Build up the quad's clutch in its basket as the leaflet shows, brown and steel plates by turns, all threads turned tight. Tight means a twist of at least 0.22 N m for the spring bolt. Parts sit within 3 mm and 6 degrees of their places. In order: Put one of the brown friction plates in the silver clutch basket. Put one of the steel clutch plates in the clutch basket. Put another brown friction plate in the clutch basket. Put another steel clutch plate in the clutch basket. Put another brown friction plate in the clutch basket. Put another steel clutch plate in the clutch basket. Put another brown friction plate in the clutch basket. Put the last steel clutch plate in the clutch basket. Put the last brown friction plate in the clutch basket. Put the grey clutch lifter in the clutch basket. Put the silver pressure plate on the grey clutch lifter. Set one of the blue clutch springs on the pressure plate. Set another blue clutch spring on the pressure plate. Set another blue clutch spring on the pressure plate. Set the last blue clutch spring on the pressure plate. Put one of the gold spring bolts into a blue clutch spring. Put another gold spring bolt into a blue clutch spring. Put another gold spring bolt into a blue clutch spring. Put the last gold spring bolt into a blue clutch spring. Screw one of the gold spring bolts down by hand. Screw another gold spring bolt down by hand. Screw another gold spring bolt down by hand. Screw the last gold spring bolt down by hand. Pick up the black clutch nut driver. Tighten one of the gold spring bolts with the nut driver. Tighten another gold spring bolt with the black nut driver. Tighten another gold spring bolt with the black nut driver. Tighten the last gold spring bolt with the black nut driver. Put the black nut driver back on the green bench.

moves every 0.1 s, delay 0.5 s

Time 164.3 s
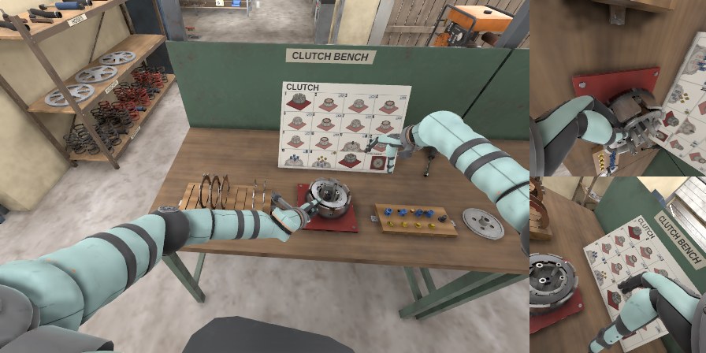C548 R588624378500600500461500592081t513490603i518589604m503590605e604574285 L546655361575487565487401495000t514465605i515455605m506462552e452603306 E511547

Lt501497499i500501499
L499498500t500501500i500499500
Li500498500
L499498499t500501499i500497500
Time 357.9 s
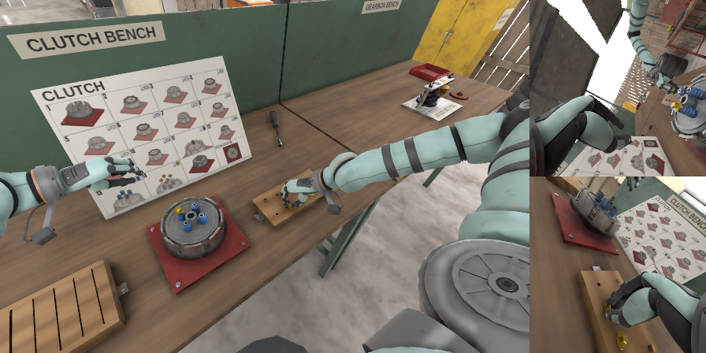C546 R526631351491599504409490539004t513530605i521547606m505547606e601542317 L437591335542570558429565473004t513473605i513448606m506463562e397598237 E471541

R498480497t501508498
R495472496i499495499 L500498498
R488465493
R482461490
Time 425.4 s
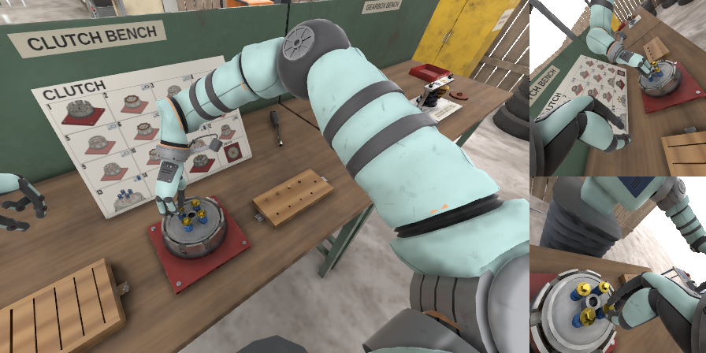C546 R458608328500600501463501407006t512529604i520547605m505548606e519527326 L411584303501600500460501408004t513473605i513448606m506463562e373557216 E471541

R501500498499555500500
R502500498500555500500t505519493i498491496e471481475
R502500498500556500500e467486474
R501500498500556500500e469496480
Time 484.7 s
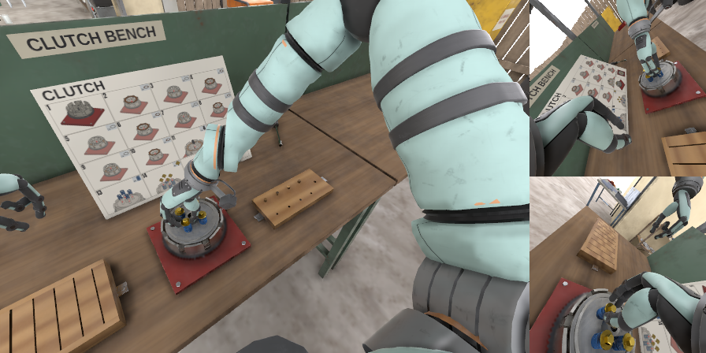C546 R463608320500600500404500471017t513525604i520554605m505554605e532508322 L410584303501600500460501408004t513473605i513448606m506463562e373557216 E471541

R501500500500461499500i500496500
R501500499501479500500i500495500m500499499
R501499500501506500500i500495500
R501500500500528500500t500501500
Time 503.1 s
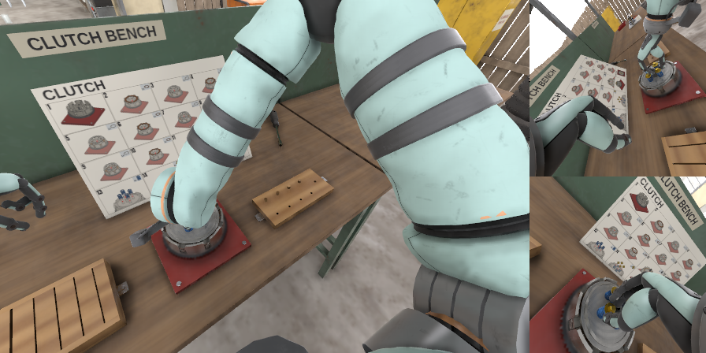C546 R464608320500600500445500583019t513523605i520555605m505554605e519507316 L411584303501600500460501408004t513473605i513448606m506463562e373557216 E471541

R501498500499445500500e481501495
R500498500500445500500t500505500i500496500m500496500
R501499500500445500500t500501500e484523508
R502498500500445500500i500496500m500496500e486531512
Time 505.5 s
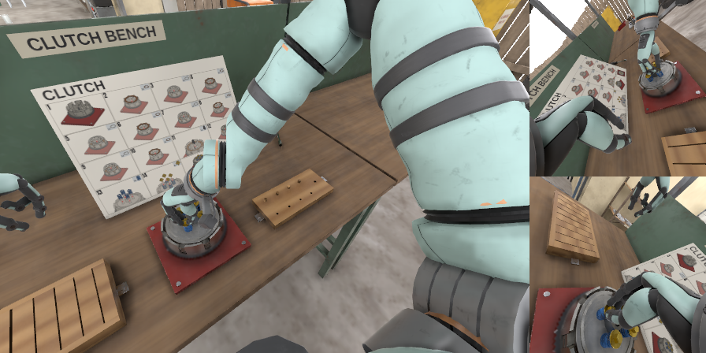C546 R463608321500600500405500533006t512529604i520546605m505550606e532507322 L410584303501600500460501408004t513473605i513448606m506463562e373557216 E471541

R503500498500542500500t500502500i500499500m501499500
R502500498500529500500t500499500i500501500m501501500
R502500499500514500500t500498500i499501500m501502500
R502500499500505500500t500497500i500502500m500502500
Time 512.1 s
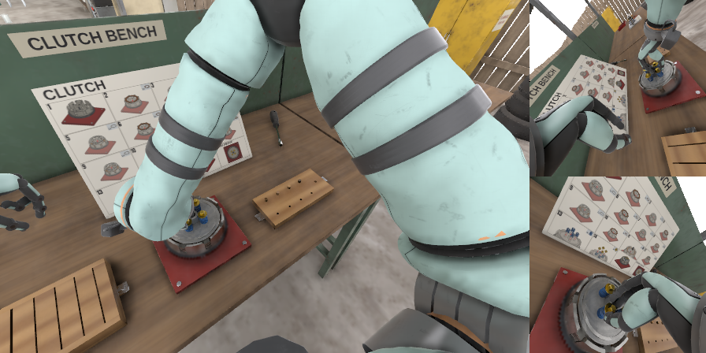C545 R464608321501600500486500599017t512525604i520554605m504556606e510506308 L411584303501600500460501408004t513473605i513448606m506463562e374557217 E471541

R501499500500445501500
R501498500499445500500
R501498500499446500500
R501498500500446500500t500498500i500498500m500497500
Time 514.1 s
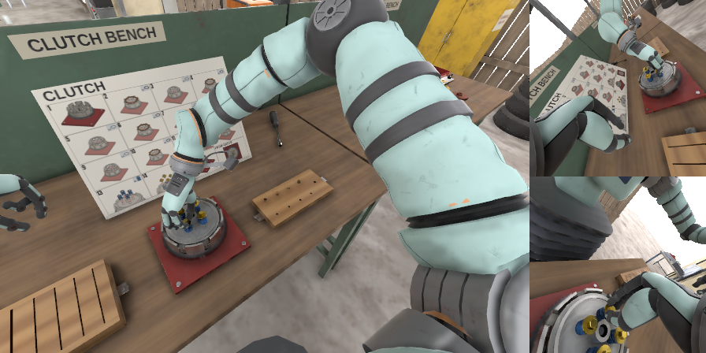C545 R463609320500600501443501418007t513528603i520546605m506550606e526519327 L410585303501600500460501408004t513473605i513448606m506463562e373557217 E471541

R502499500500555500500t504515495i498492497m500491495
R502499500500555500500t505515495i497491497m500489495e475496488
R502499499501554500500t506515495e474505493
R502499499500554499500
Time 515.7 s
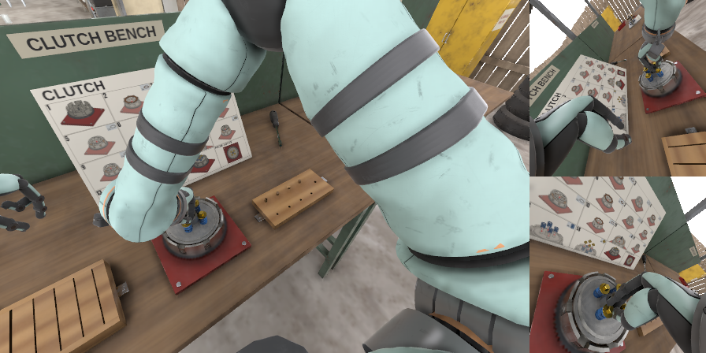C546 R464608321500600501516499599000t506539599i520545605m507548606e505506304 L411584303501600500460501408004t513473605i513448606m506463562e373557216 E471541

Rt506484505i501509500m500506500
Rt508482505i500507500
Rt507487503i500502500
Rt501497501
R502497499t499502500
R502489499t498504499
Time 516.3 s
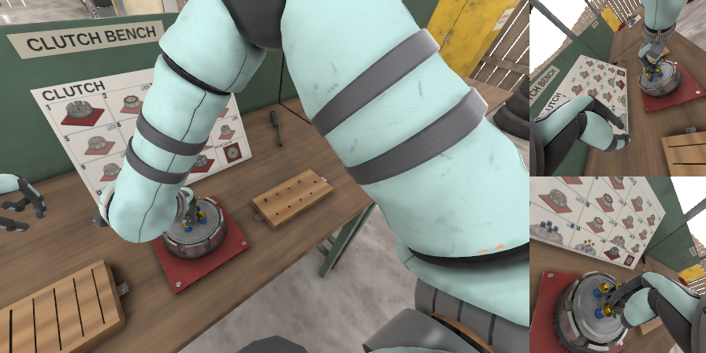C546 R464608321500600501516499599000t507538600i520548605m506550605e505506304 L410584303501600500460501408004t513473605i513448606m506463562e373557216 E471541

R502483500500497500500t499503499
R502488502500488500500
R501496504500476500500
R502499506500464500500
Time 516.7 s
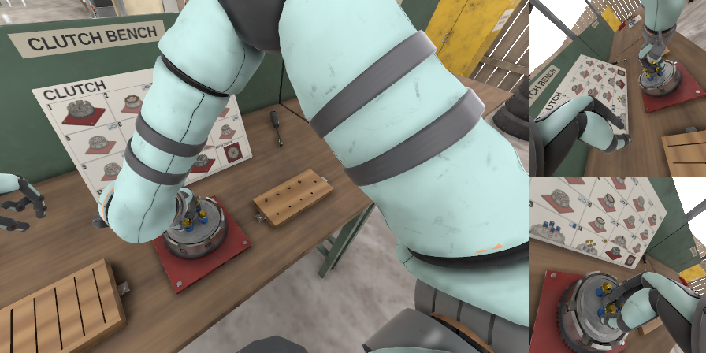C546 R464609321500600500516500599022t515520605i520554605m506554605e505506304 L411585303501600500460501408004t513473605i513448606m506463562e374557216 E471541

R503499507500455501500
R503499508499452501500
R503499508500452500500
R503499508500452500500
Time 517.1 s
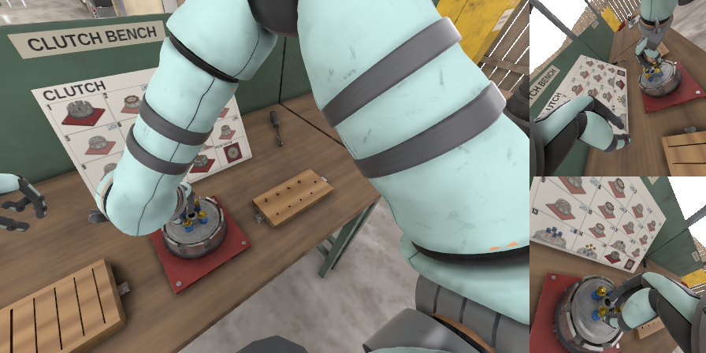C545 R464604321500600500507500600017t513524604i520554605m506554605e509503305 L411584303501600500460501408004t513473605i513448606m506463562e373557217 E471541

R503499508500452501500e532506512
R502499508500451501500
R501499507500451500500
R500497508500452501500
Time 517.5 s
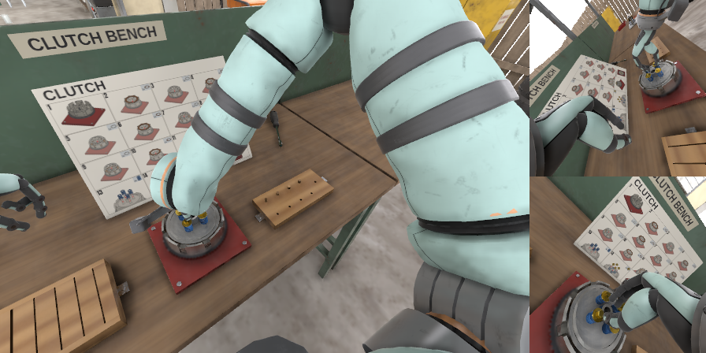C546 R464604324500600500447501585017t513524604i520554605m506554605e526506318 L411585303501600500460501408004t513473605i513448606m506463562e373557216 E471541

R501497508499452501500e477504496
R502498507499452500500e490521511
R504499507500452499500e499532520
R505499505500452499500e499538521
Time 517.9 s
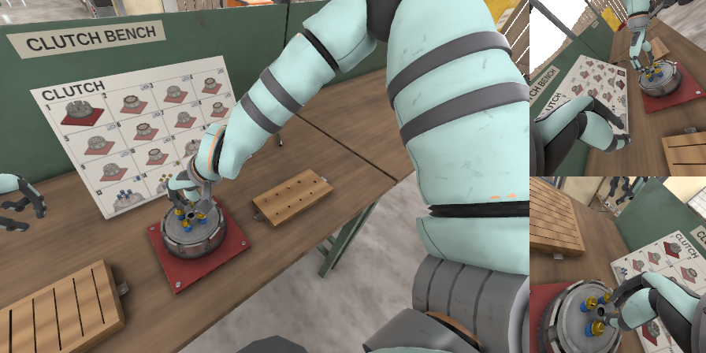C546 R464605328500600501403500526017t513524604i520554605m506554605e538508323 L410584303501600500460501408004t513473605i513448606m506463562e373557216 E471541

R504500504500452499500e491541517
R503500502500452499500e479535508
R502498499500455499500
R501498497500463500500
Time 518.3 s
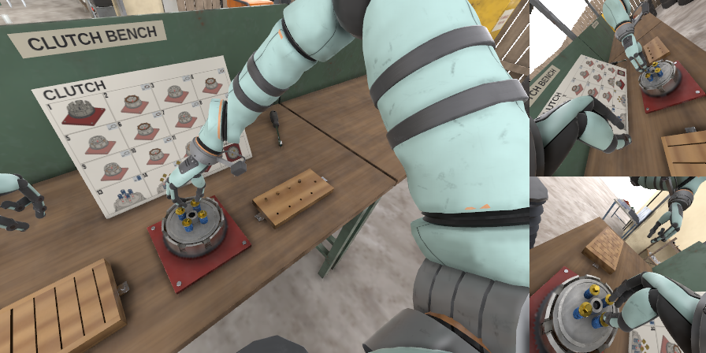C545 R465604332499600500411499454017t513524604i520554605m506554605e531509322 L411584303501600500460501408004t513473605i513448606m506463562e374557217 E471541

R501499497500472500500
R501502498500485500500
R502505499
R502507500
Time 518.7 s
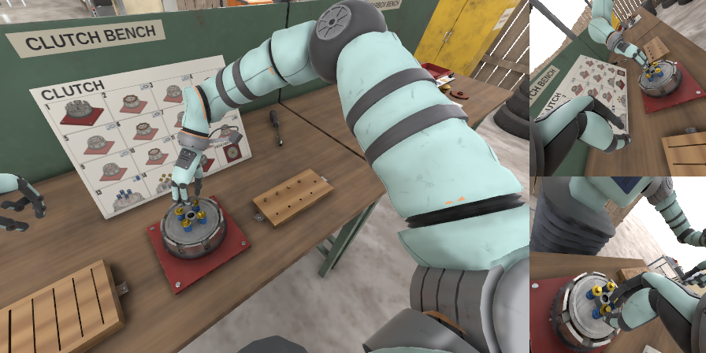C546 R465604333500600500466500406017t513524604i520554605m506554605e527524328 L410584303500600500460500408004t513473605i513448606m506463562e373557216 E471541

R502506499
hold
hold
Rm500499500
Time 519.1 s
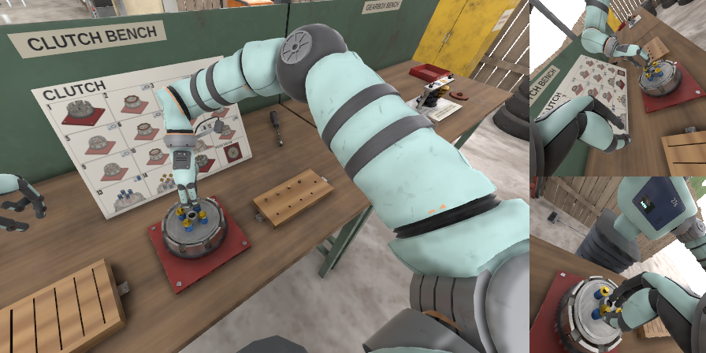C546 R465605333500600500508500400017t513524604i520554605m506554605e518529326 L411584303501600500460501408004t513473605i513448606m506463562e374557216 E471541

Rt500504500i500496500m500495500
R502499500
Rt500504500i500496500m500494500
Rt499500500i499496500m500499499
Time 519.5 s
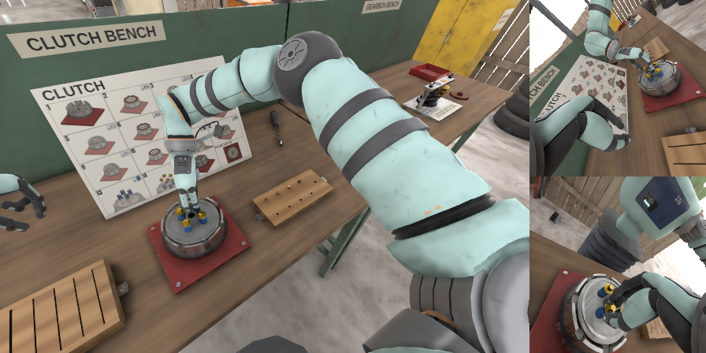C546 R465608333500600500508500400017t513524604i520554605m506554605e518530326 L411584303501600500460501408004t513473605i513448606m506463562e373557216 E471541

Ri499496500
Ri500495500
Rt500499500i500495500
Ri500494500
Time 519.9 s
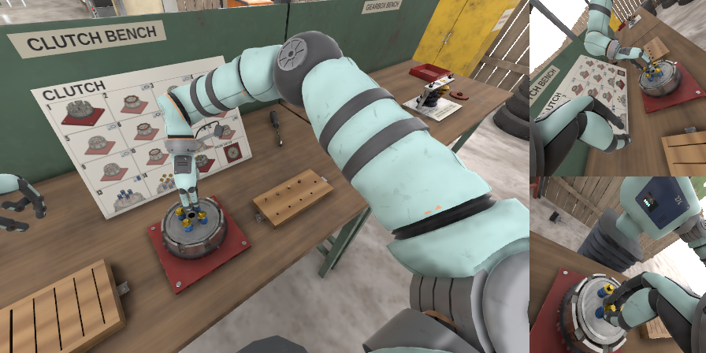C546 R465608333500600500508500400011t513527604i521551605m506551606e518530327 L411584303501600500460501408004t513473605i513448606m506463562e373557216 E471541

Rt500504499i499498499m499498499
Rt501511497i498495497m499495498
Rt502518494i498493496m499492497
Rt502517494i498491496m500492497
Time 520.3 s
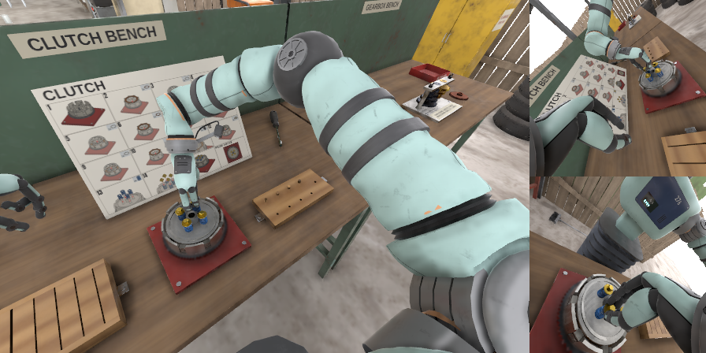C546 R465607333500600500508500400010t513527604i520547606m506551605e518530327 L411584303501600500460501408004t513473605i513448606m506463562e373557216 E471541

R501500500500508500500
R501500500501520500500
R501500500501534500500e522490506 Le500500501
R501501500500546500500
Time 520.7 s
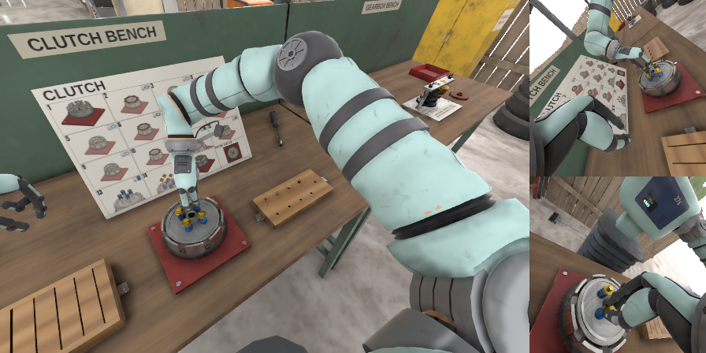C545 R465607333500600500508500400006t513529604i520546606m505550605e518530327 L410584303501600500460501408004t513473605i513448606m506463562e373557216 E471541

R502500500500553500500
R502500500500555500500
R501500500500555500500
R501500500500555500500
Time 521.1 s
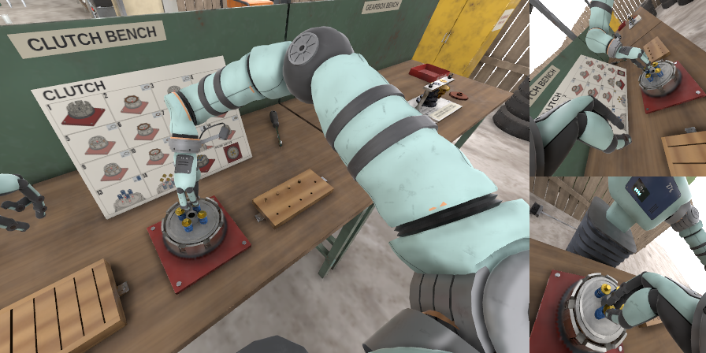C545 R465607333500600500487500401006t513530604i521546605m506551605e521529328 L410584303501600500460501408004t513473605i513448606m506463562e373557216 E471541

R501500499500555500500
R501500499500555500500
R501500499499555500500
R501500499500555499500e466481476
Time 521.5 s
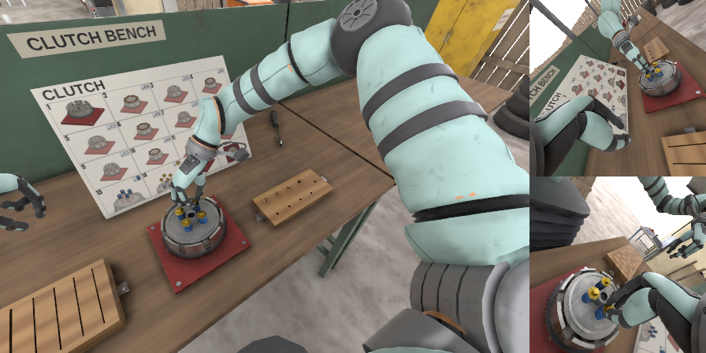C546 R465607333500600500420500440006t513530604i521546605m506550605e535521329 L410584303501600500460501408004t513473605i513448606m506463562e373557216 E471541

R501500500500554499500e466489480
R501500500500554500500e471499487
R502500500500555500500e475510495
R502500500500555499500m500497499e477515499
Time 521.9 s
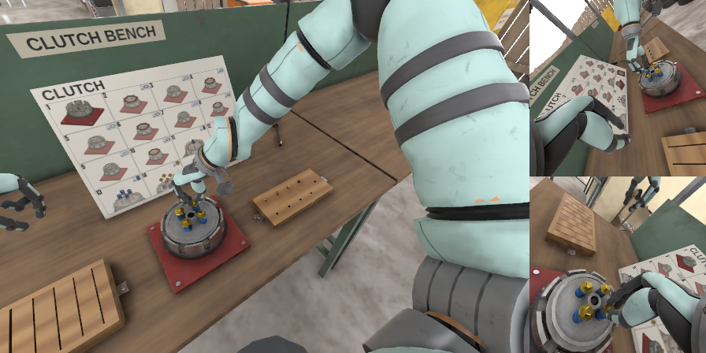C546 R465607333499600500402499519005t513530604i521545605m506550605e536509323 L410584303501600500460501408004t513473605i513448606m506463562e373557216 E471541

R502500499499548499500t501508498i498496499m500499500
R502500499499538500500t500499500i500499500m500501500e474505487
R501500499500517500500t500498500i500501500m500501500
R502500499500490500500t500498500m500502500
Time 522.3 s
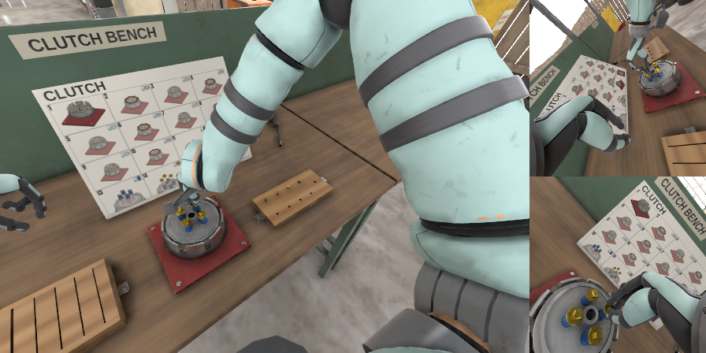C545 R465607334499600500448499585003t512530604i521545605m505546603e523504316 L410584303501600500460501408004t513473605i513448606m506463562e373557217 E471541

R502500499500468500500t500498500i500503500m500502500e530507524
R502500499500453500500t500496500i500504500m500504500e548516536
R501500500500447500500i500504500m500504500
R502499500500446500500i500504499
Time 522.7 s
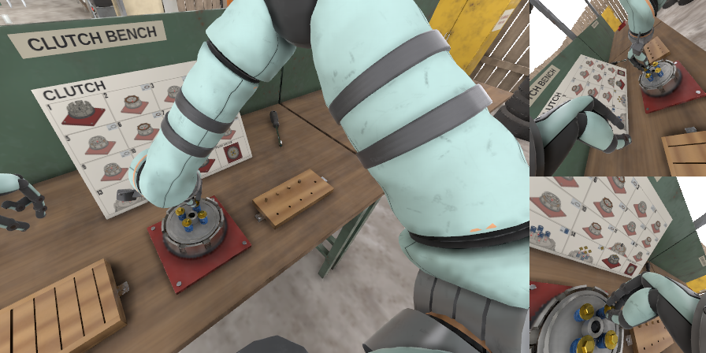C545 R466608334500600500509500600004t511529604i521546606m505547604e513507312 L411585303501600500460501408004t513473605i513448606m506463562e374557217 E471541

R502499499499445500500m500503500
R501499498499445500500e519499503
R500499498500445501500t500501500m500499500
R499498499500445502500i500499501m500498500e465480480
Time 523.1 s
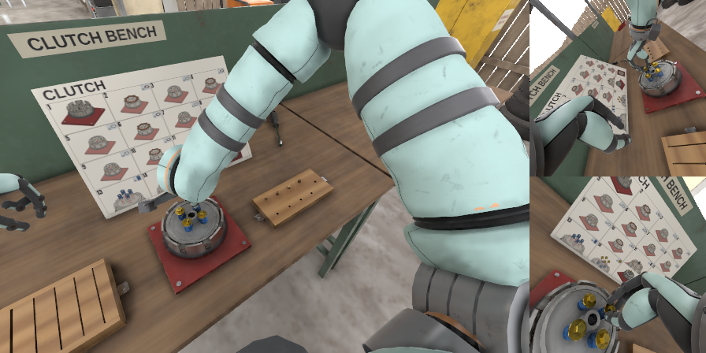C546 R465608333500600500457500590011t511526604i521549605m505550603e524510321 L411584303501600500460501408004t513473605i513448606m506463562e373557216 E471541

R499496500500445502500m500497500e464493486
R502498499500445499500t501500501i499501501m500503502e477513501
R503499499499446499500t501499500i499496500m500498502e489528513
R503500500499446499500t501499500i499494499e495536517
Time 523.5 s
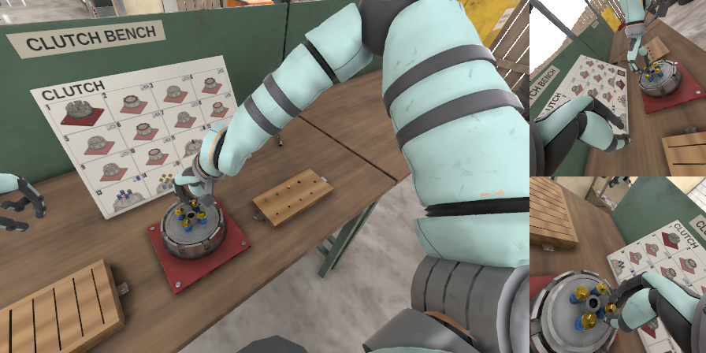C546 R465608333501600500405501530016t512524604i521552605m505553603e540513327 L410584303501600500460501408004t513473605i513448606m506463562e373557216 E471541

R503499501500446500500i500494500m500496500e492542517
R502499501500447500500i500495500m500495500e483540510
R502500500501453499500i500495500m500496500
R502500500501463499500t501504499i499498499m500496498
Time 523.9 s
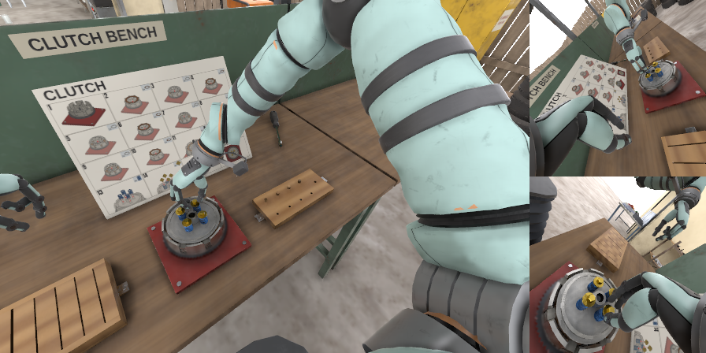C545 R465608333499600500415500448015t512524605i520552606m505552604e529510323 L411585303501600500460501408004t513473605i513448606m506463562e374557217 E471541

R502501500500485500500t501512497i498495497m499494496
R502501501500511500500t502518495i498492496m499491495
R502500501500532500500t501516495i498491496m499491495
R502500501501546500500
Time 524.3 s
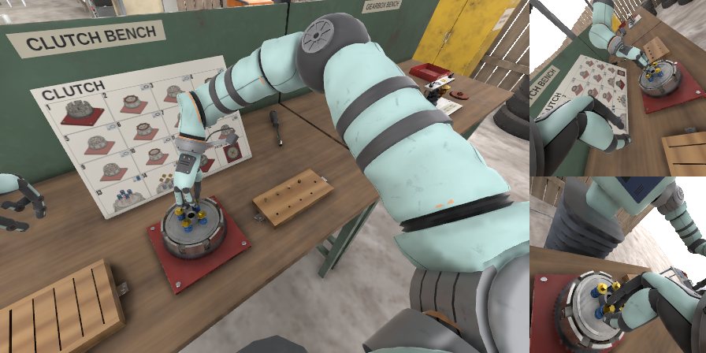C546 R465607333499600500479500402012t513524604i521547606m505551607e525526328 L411584303501600500460501408004t513473605i513448606m506463562e373557216 E471541

R502500500501554500500
R502500500500556501500
R502500500499556501500
R502500500499556500500
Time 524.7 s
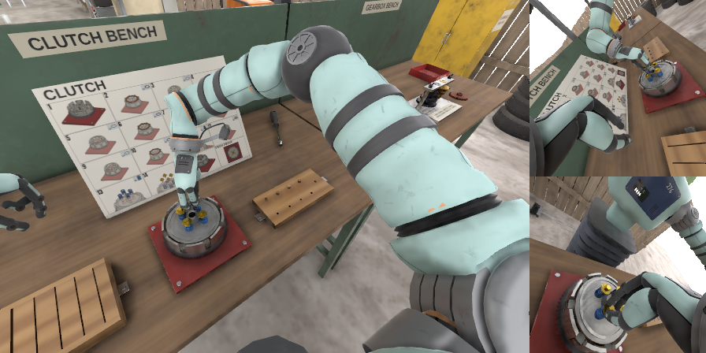C545 R466607333500600500487500401006t512529603i520546605m505549606e521529328 L411584303501600501460501408004t513473605i513448606m506463562e374557217 E471541

R502500499500556500500
R501499499500555500500
R502499499499555500500e476476479
R502499499500556500500
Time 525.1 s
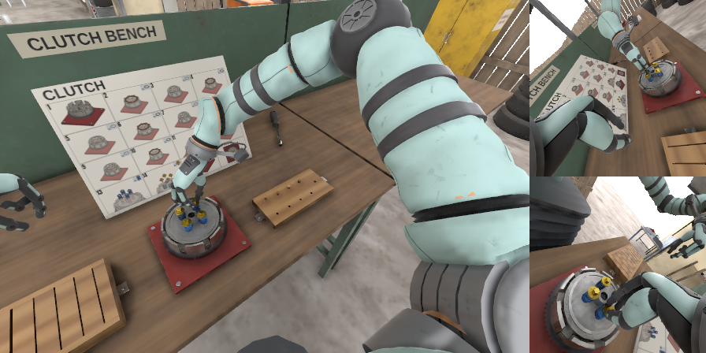C546 R465607333500600501421500439006t512529603i521546605m504549605e535521330 L410584303501600500460501408004t513473605i513448606m506463562e373557216 E471541

R502499499500556499500e467489480
R502499499500556500500e473501489
R502499499500556500500e476510496
R503500499500556499500i498494497e473512495
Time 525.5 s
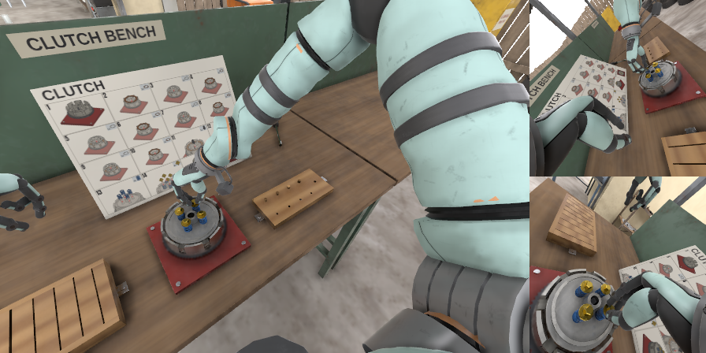C546 R465607333499600500402499518005t512529604i521545605m504549605e536509323 L410584303501600500460501408004t513473605i513448606m506463562e373557216 E471541

R503500498499549498500t502507498i499497499m500496498
R502500497499539499500t501500500i500501500m500501500
R502500497500525500500t500499500i500501500
Rt501498500i500502500m500501500
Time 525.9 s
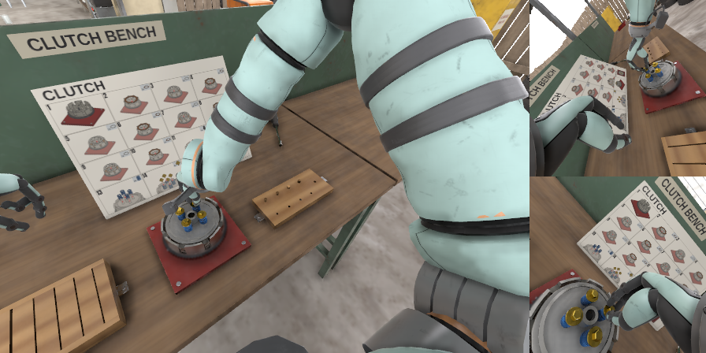C545 R465608334499600500448499585005t510528604i520544605m504549605e524504317 L410584303501600500460501408004t513473605i513448606m506463562e373557216 E471541

R504499499500503499500t500497500i500502500m500501500
Rt500496500i500503500m500501499
R503499499t500499500i500503500m500502499
Rm500501500
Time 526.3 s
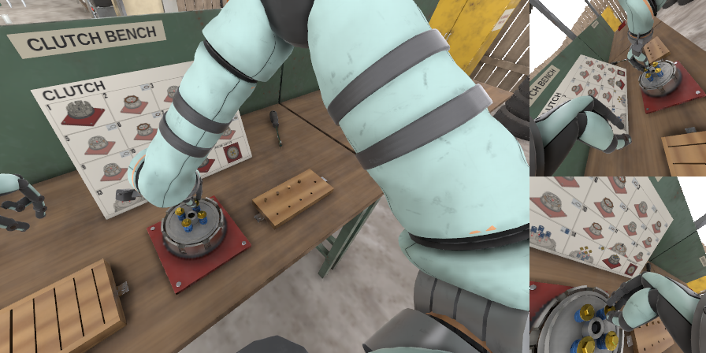C546 R465608334500600500510500599007t510528604i520546605m504551606e512507311 L410585303501600500460501408004t513473605i513448606m506463562e373557216 E471541

Ri500502500
R502499500500498500500
R502499500500486500500
R502499500500473500500e525504521
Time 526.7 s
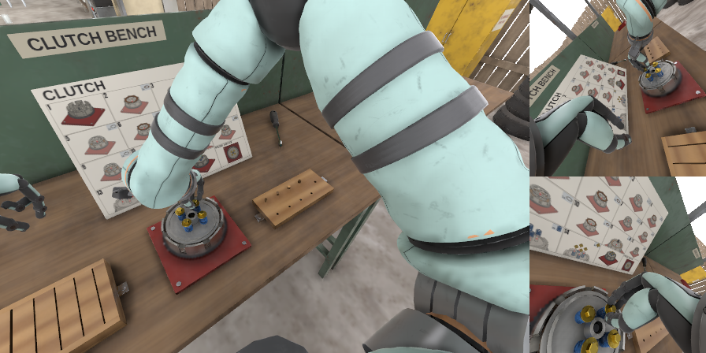C546 R465608333500600500515500599013t510525604i520548605m504552605e510507310 L411584303501600500460501408004t513473605i513448606m506463562e373557216 E471541

R502499499500460501500i500501500e543513535
R502499500500450501500i500502500
R503499500500446501500t501499501i500503501
R502499500500446500500m501501500
R501499499499446500500t502499501e530502508
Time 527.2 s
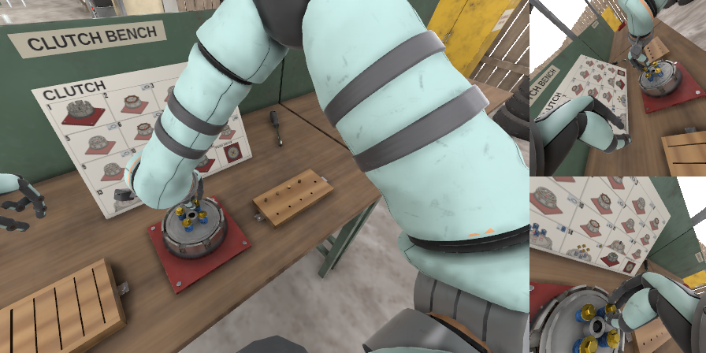C545 R465608334501600500506500600013t511526604i520550605m504553605e512507311 L411585303501600500460501408004t513473605i513448606m506463562e374557216 E471541

R501499499499445501500i500501500
R500498499500445501500t501500500
R499497500500446501500e466487484
R499496500499446501500e477507498
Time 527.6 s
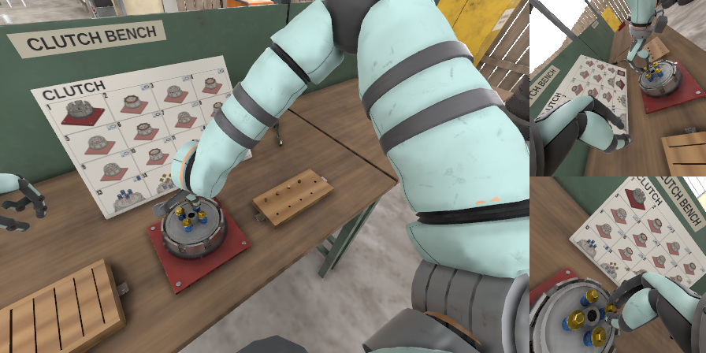C546 R465608333500600500440500580015t511525604i520552605m504553605e533512325 L411584303501600500460501408004t513473605i513448606m506463562e373557216 E471541

R502499499499445499500t500501500i500496500m500496500e490524511
R503500500500445499500i500494500m500495500e494535517
R503500501500446500500m500495500e492541517
R503499501500447500500i499494500m500495500e483539511
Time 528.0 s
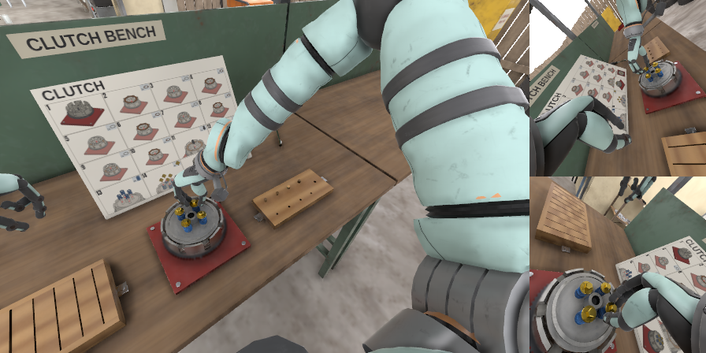C546 R465608333500600501400500509017t512524605i520554605m505554605e535509323 L410584303501600500460501408004t513473605i513448606m506463562e373557216 E471541

R502499501501449499500m500499500
R501500500500458499500t501508498i499496499m500495498
R500500499500472500500t501510498i499495498m500493497
R501500500500498501500i499496498
